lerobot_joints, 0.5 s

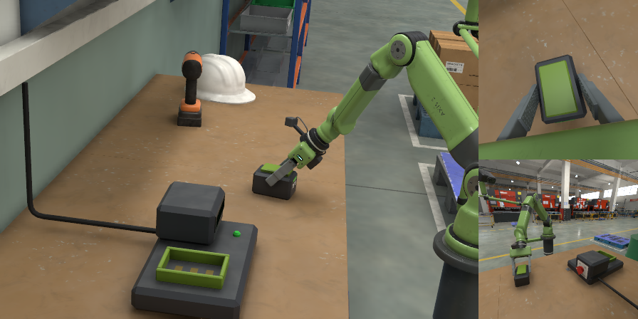R joints 47 46 102 90 25 49, 439 -340 46, 63 -14 -76, -21 -98 0, 68. Camera 365 1301 744, 9 -92 -37, -99 -13 7
{"j1.pos": 46.8, "j2.pos": 45.9, "j3.pos": 101.8, "j4.pos": 90.2, "j5.pos": 25.1, "j6.pos": 48.5, "grip.pos": 65}

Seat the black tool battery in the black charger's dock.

{"j1.pos": 45.6, "j2.pos": 38.3, "j3.pos": 105.5, "j4.pos": 89.8, "j5.pos": 25.1, "j6.pos": 49.4, "grip.pos": 56}
